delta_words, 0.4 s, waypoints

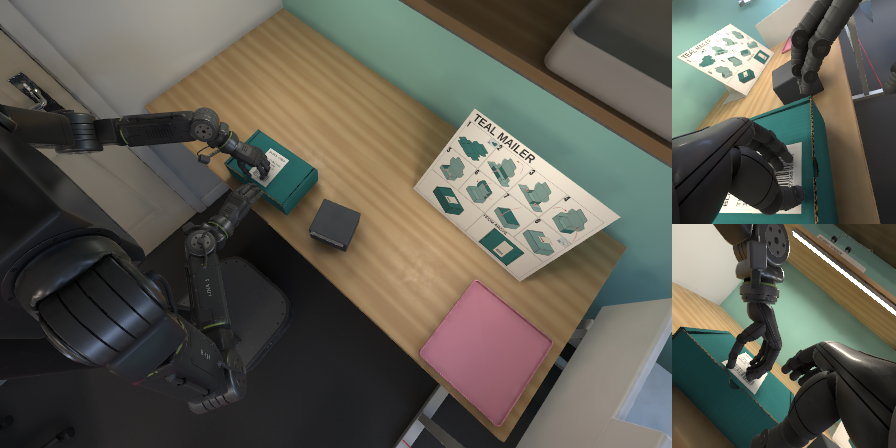R -242 812 365, 26 83 50, 38 -56 74, 70, tips 13 -2 104, 18 80 106, 3 81 105, -10 81 103, -23 79 90. L -238 853 468, 1 99 -15, -99 4 16, 26, tips 12 -20 104, 18 -59 105, 3 -58 105, -10 -60 102, -23 -61 92. Base. Camera 1736, 1 94 34, 100 -1 0

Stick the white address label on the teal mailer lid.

R right 30 up 4 near 9 tipnear 2 ccw 1 tipleft 1 open 10t500492499i500508499m500510500r500508500l499508496 L left 3 up 15 tipaway 0 open 29t500519499i500485500m501481501r500483500l500486500 B500500500
